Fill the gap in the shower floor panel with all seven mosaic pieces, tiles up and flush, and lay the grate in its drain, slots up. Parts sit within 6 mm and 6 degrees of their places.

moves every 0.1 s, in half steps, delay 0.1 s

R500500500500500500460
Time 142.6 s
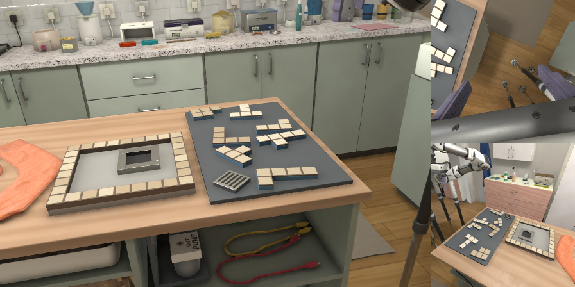C527 R580537495499598520569486571110e570509398

R495506497500498500460
R487514493502494502460
R473530484503488507500
R454548475504480511460
R441562468504472513460
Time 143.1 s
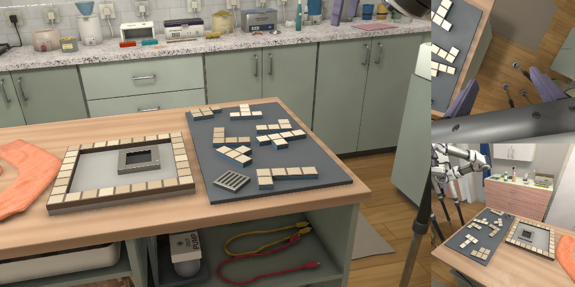C527 R576542493495598521565488575077e572511396

R432570464505468515500
R430574462505468517500
R429574459502468519500e531536459
R429574459500468518500
R428574461500466518500
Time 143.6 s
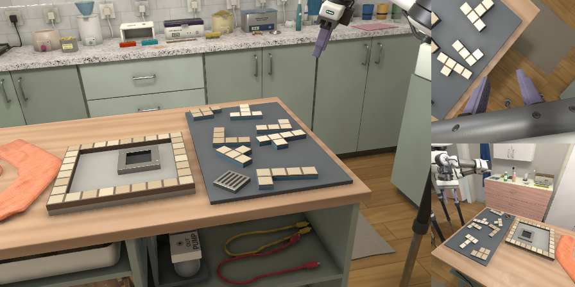C527 R559560484475595520544492590044e580520384

R428576461500466518500
R430576460498466518500
R430574460498466518500
R429574459497466518500
R436572465497468516500
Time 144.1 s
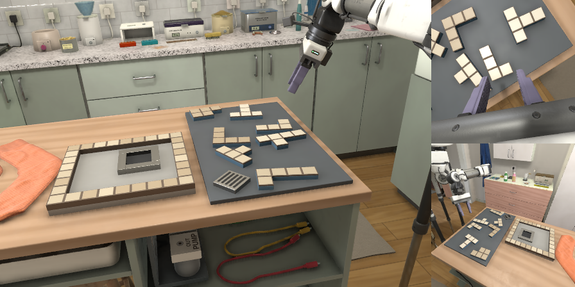C527 R540580474456589510516497599044e583526379

R445570471497474514500
R463556480496482509500
R482540490497490505500
R495522497
hold
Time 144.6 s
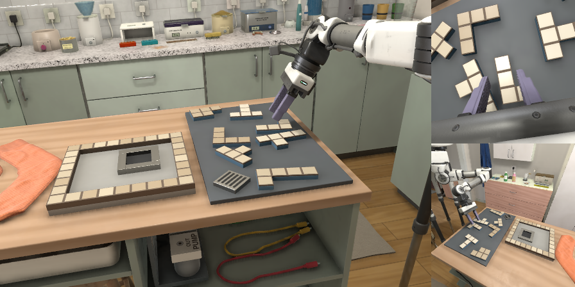C527 R530594469448586500499500600044e580533380

R500502500
hold
hold
R500504500
R500512502
R500520502502500500500
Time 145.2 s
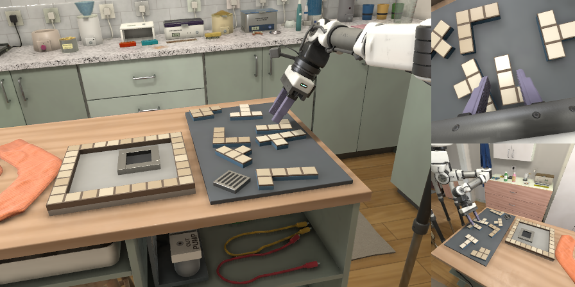C527 R530595469448585500499500600044e580534381

R500526502
R498524500
R500520500
R500512500
hold
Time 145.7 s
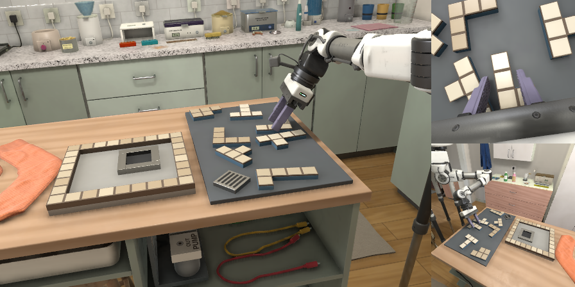C527 R530601469448585500499499600044e580538381

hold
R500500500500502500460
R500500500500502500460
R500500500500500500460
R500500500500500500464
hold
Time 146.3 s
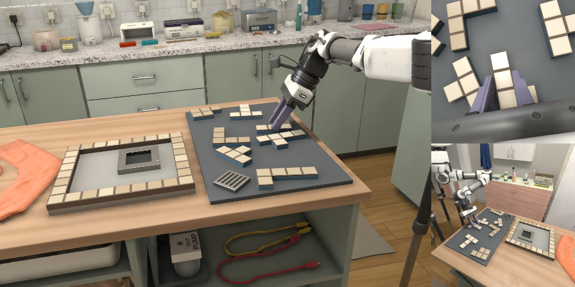C527 R530601469448585501500499600030e580538381

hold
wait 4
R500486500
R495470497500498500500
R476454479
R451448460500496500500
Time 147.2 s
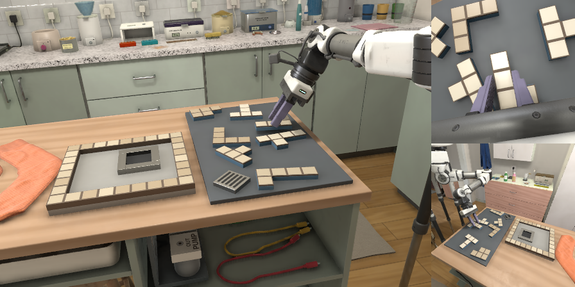C527 R529597468448585501500499600029e580537380

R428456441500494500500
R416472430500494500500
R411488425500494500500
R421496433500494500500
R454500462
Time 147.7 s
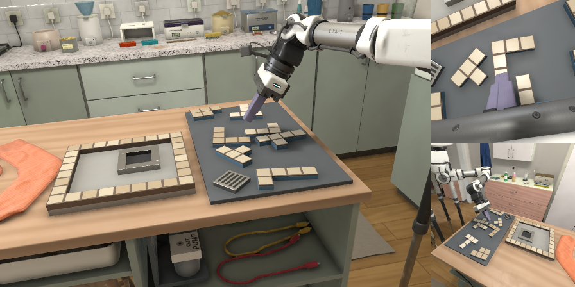C527 R509589452448586498495499600000e586532376

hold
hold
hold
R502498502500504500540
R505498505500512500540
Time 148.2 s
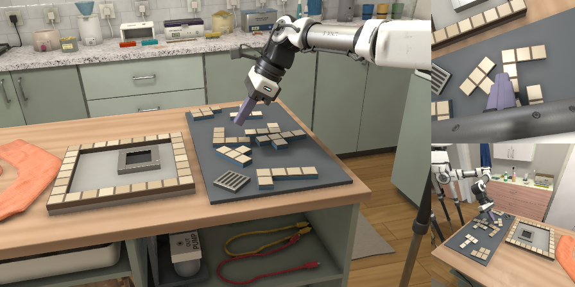C527 R506589449448586497494499600000e586533376

R510498510500522500540
R515500515500530500540
R517500520500536500534
R518500520500538500500
R520498522500540500500
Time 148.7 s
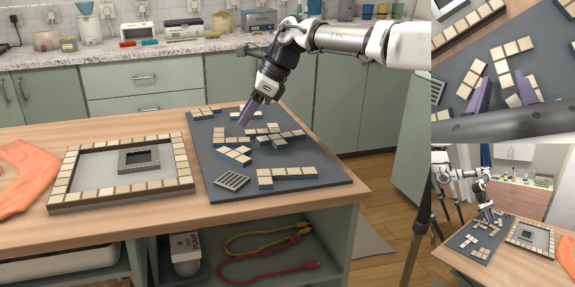C527 R509589453449586509518500598044e590533373

R520498522500540500500
R518500520500540500500
R520500520500540500500
R520500520500540500500
R520500520500540498500
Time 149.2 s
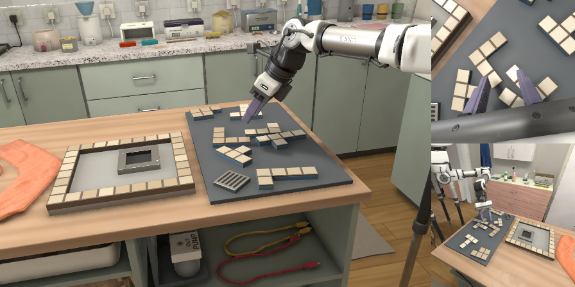C527 R514589458456586526551500586044e594534370

R520500520500540498500
R520500520500540500500
R523500519502540500500
R523500519502540500500
R523500519500540500500
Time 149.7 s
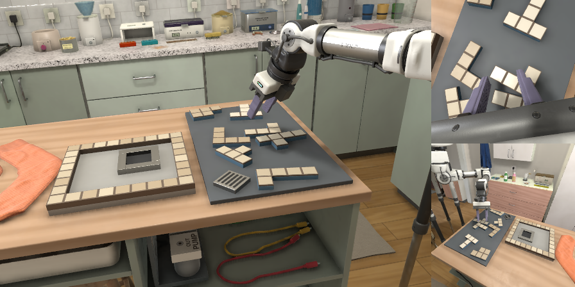C527 R520589463468586540578500563044e596537369

R522500521500542500500
R522500521500542500500
R521500518500540500500
R523500519500540500500
R523500519500540500500
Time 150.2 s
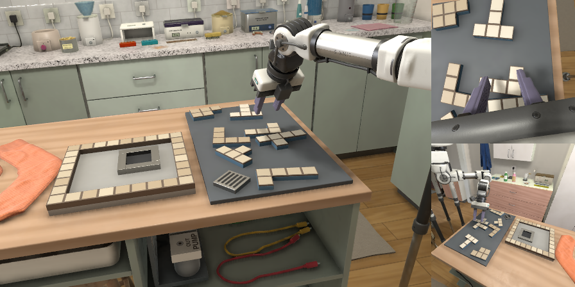C527 R526589468484586548595500531044e594541370

R521502516500538500500
R517506516500532500500
R512516511500522502500
R507522505
R502516500500504500500
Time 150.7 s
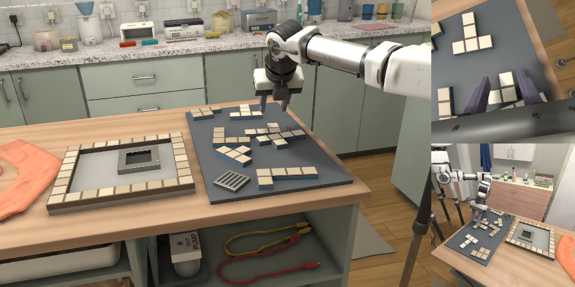C527 R530591472497586551600501504044e591544372

R500506500
hold
hold
R500506500
R500514500
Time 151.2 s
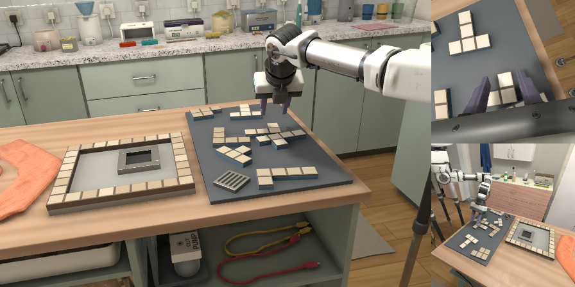C527 R530593472498586551600501503044e591546373

R500522500500500498500
R500526500
R500528500
R500528500
R498522500
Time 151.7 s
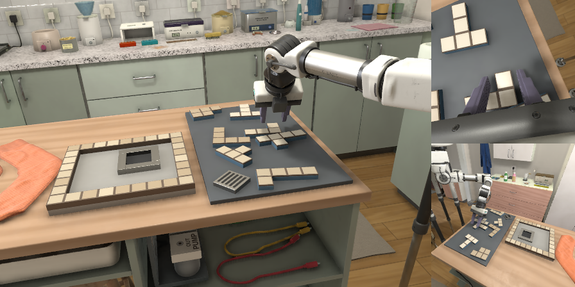C527 R530599472499586551600500503044e591548373

R500516500
hold
hold
hold
R498500500498500500460
R500500500498500500460
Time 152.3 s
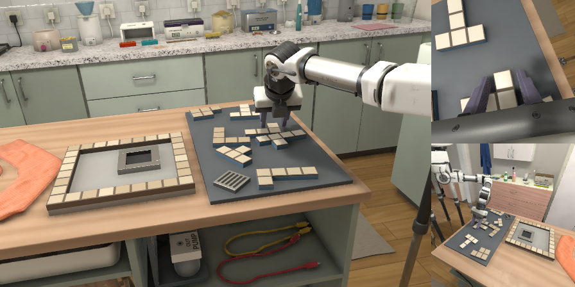C527 R530602472498586551600500503044e591550373

R500500500500500500460
hold
R500500500500500500460
R500500500500500500470
hold
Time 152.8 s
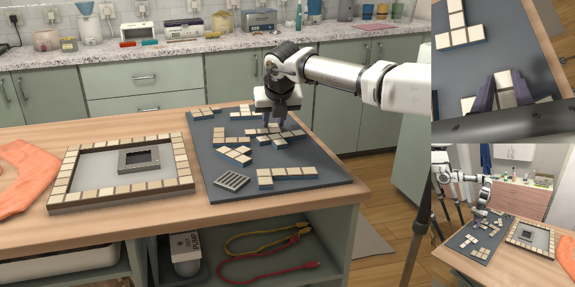C527 R530602472499586550600500503029e591550373

hold
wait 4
R500488500
R496474497
R481456484500498500500
R460448468500496500500
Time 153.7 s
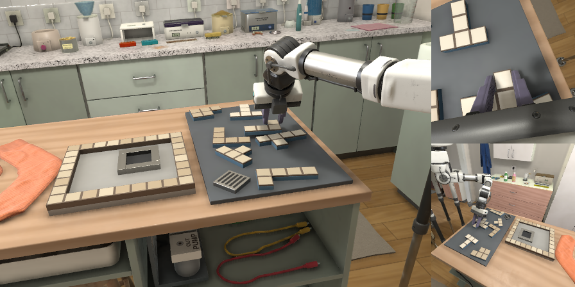C527 R530598471499586550600500503029e591549373

R438456451500496500500
R424470440500494500500
R417486435500494500500
R416494432500494502500
R416500432500494502500
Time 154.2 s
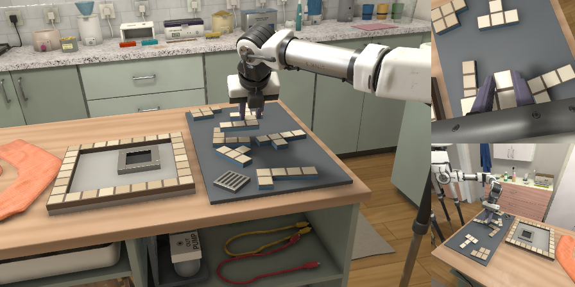C527 R512590457497586550600500508029e588545374

R416500432500492500500
R416500432500492500500
R416500432500494502500
R416502432500494502500
R416502432498494502500
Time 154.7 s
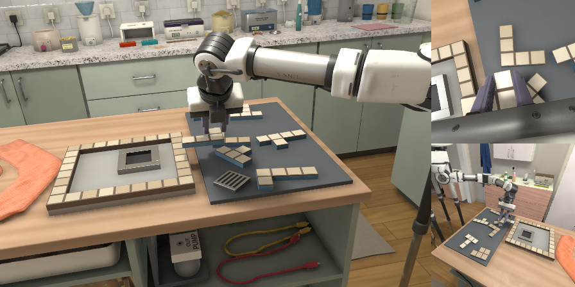C527 R490590440494586551599500513029e581545380

R415502434498492502500
R415500434498492502500
R426506443500494500500
R442512454500496500500
R465520473
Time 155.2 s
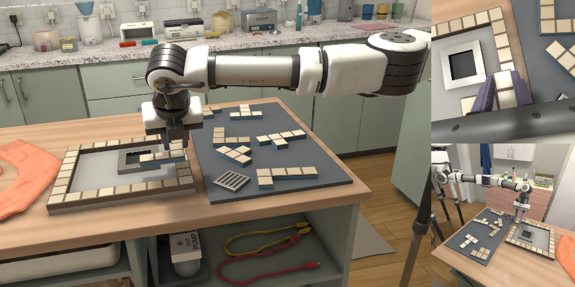C527 R469591424491586550598499518029e567543395

R484522489498498502500
R496516497
hold
hold
hold
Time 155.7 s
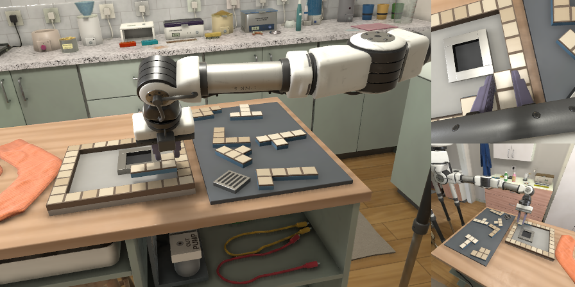C527 R466594422490586549598500520029e562544403

R498506500
R496514497498500500500
R498518498
R500518500
R500516500
R498512500
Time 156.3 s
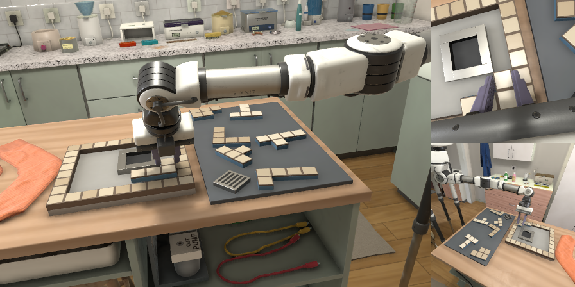C527 R466597421490587549598500520029e562545404

R498506500
R500502502
hold
hold
R500500500500500500510
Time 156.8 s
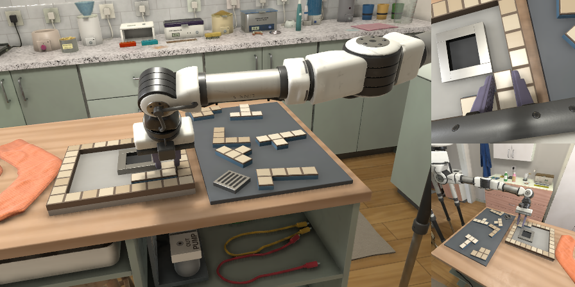C527 R466599421490587549598500520029e561546404

R500500500500500500506
hold
hold
hold
hold
hold
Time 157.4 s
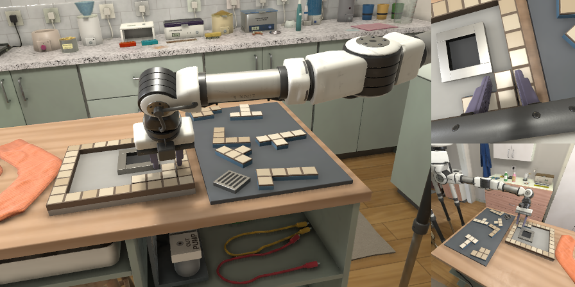C527 R466599421490587549598500520039e561546404

hold
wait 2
R500488500500498500500
R504474501500496500500
R515462507500488500500
R530460514500478500540
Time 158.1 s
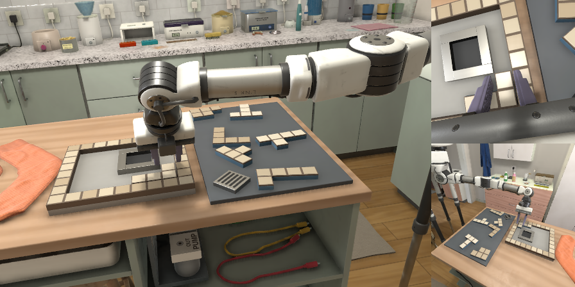C527 R466596422489587548598500522035e562545402

R543470519500470500540
R548484524502464500540
R552494527502462500540
R554498527502462498540
R554498527502462498530
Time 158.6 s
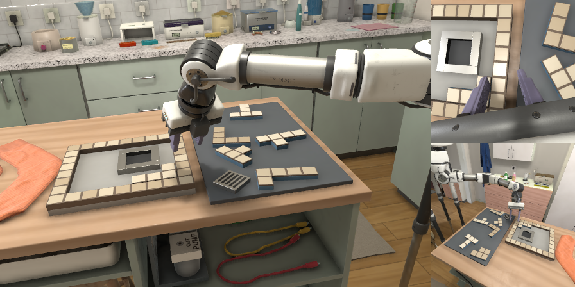C527 R478591427475586543587501549054e579543381

R552500527502462498500
R552500527500462500500
R552500525500460500500
R554500525500460500500
R552500525502462498500
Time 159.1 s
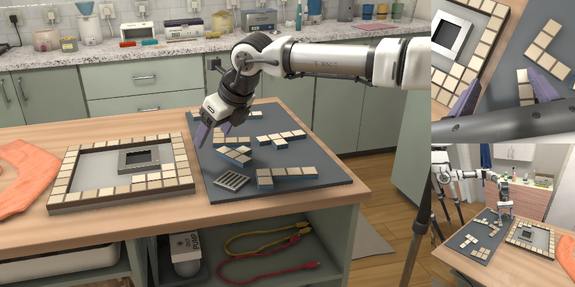C527 R491590434461586533565501576076e593537371

R552500525502462498500
R552500525500460500500
R552500525500460500500
R552500525500460500500
R553502523500462500500
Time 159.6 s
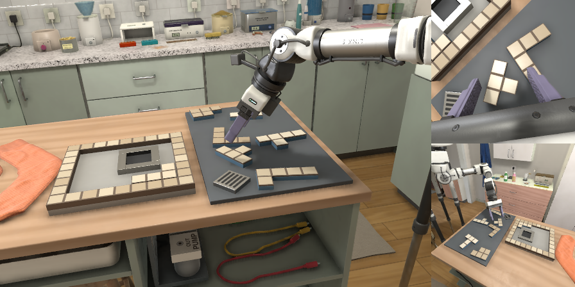C527 R505590440451585518535500594076e600528368

R552500525500462500500
R554500525502460500500
R554500525502460500500
R555502523500460500500
R553502523500462500500
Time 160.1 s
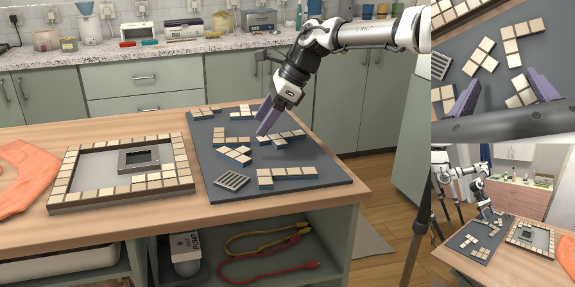C527 R519590446447585501501499600076e599524369

R550510524500464500500
R545522521500468500500
R530530514500478500500
R515530505
R506520501500496498500
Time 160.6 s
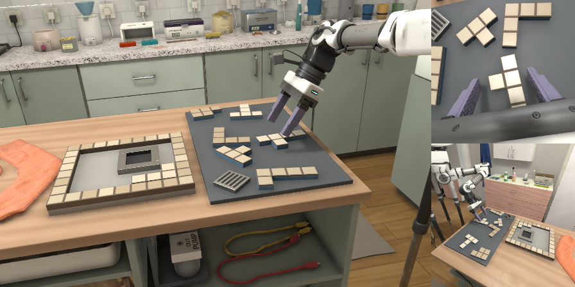C527 R530595451448585488475499597076e590526374

hold
hold
hold
R498506498
R498512498
R498518498
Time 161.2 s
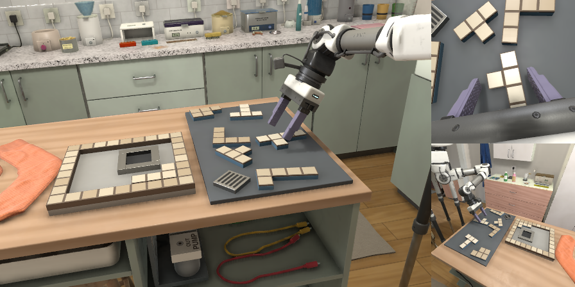C527 R530597451449585488475499597076e589527374

R498518500
R500516500
R500512500
R500506500
hold
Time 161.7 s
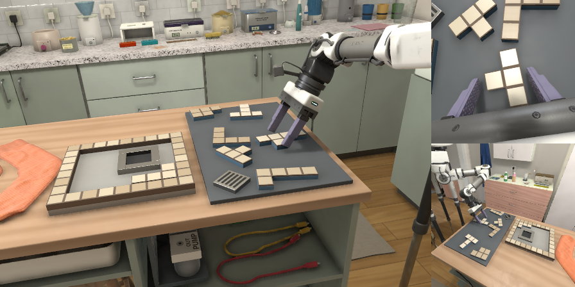C527 R530601450449585488475499597076e589530374

hold
R500500500498500500460
R500500500498500500460
R500500500500500500460
hold
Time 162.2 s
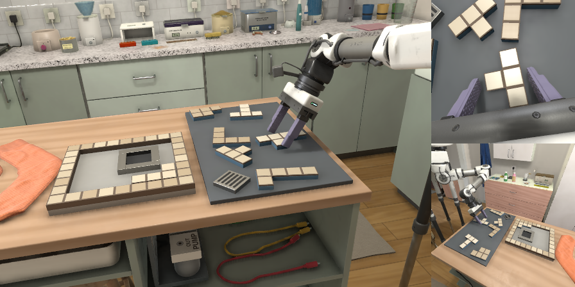C527 R530601450449585487475500597069e588530374

R500500500500500500460
R500500500500500500490
R500500500500500500490
R500500500500500500490
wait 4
R500486500
R496472499
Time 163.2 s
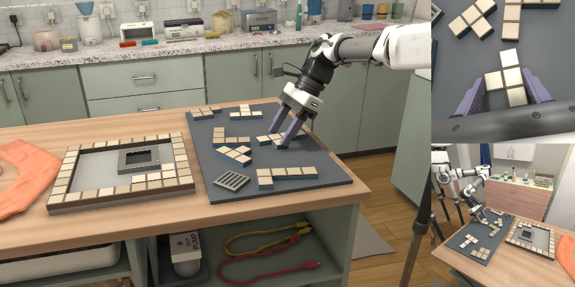C527 R530601450449585487475499597061e588530374

R476456489500502500500
R449448478
R423454464
R408470459
R401486456500502502500
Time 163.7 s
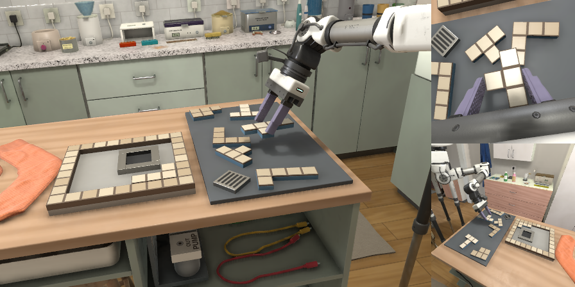C527 R518591445449585487475500597061e590525374

R399494456
R399498454500502502500e479506514
R399500456502502500500e477506516
R399500456
R399502454500502502500
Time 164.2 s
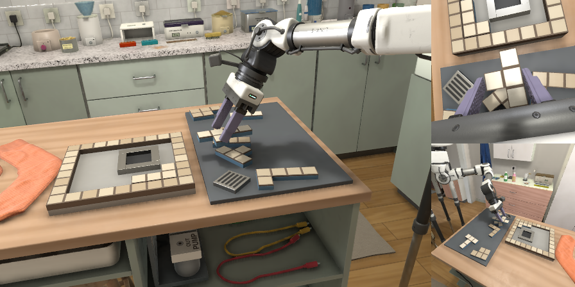C527 R492589434449585489477499597061e586526377

R399502456500504502500
R399500456
R399500456
R399500456498502502500
R399502456
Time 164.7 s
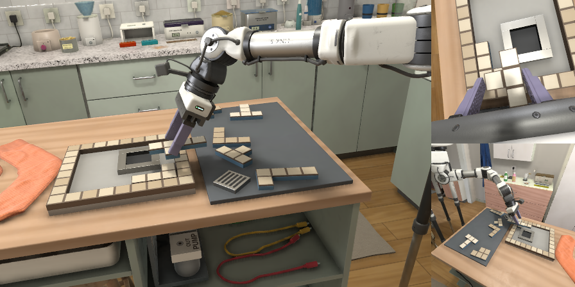C527 R465589422449585489479499598061e577531384

R403504456500502502500
R414510463
R430518472500502500500
R458526484
R483528493
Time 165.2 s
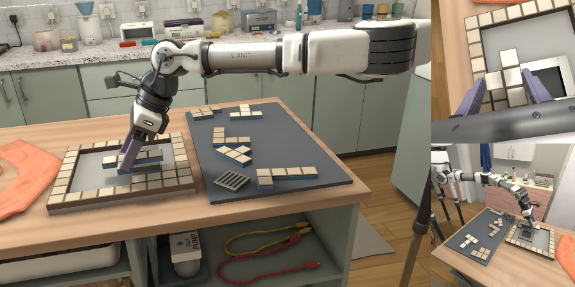C527 R443591413448585490480500598061e564537400

R498518500
hold
hold
hold
R500504500
R500510498
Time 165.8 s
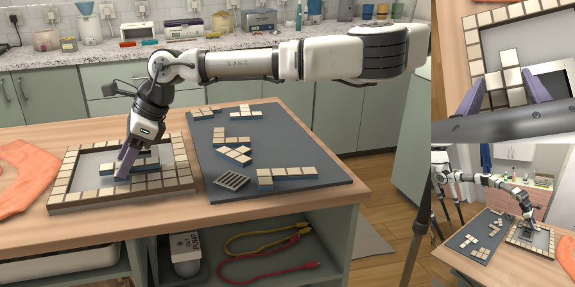C527 R443595413448585490480500598061e562539402

R500514500
R500516500
R500512500
R500510498
hold
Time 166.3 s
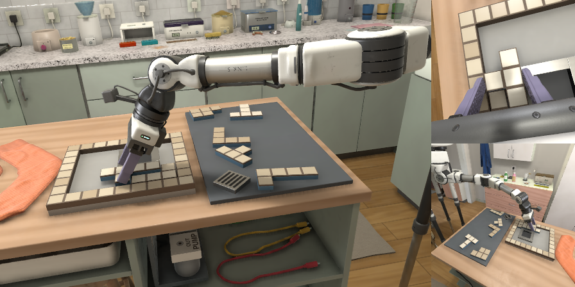C527 R443598413448585490480500598061e562541402

hold
hold
R500500500500500500510
R500500500500500500506
hold
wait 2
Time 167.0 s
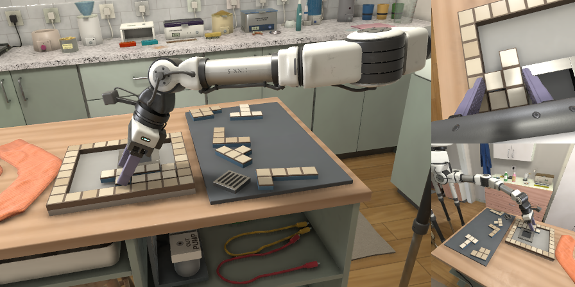C527 R443599413448585490480500598068e562541402

hold
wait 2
R502488500
R508474502
R531462500500502500500
R559462501500504500477
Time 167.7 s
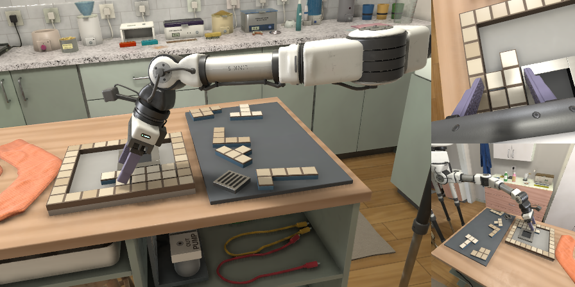C527 R443596413448585490480500598067e563540401

R586470499500506498500
R602484500500508498500
R608494501500508498500
R608500501500508498500
R608500501501508496500
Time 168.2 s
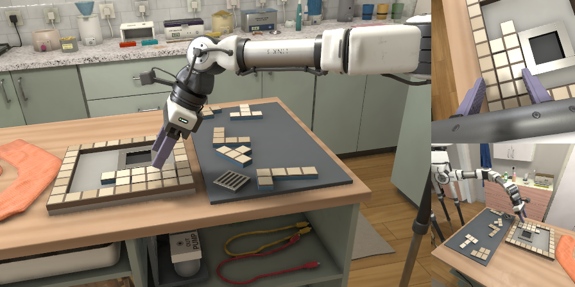C527 R464590412448585492486500599053e579533382

R608500501501508496500
R609502503500508498500
R610502501500508498500
R608500501500508498500
R608500501500508498500
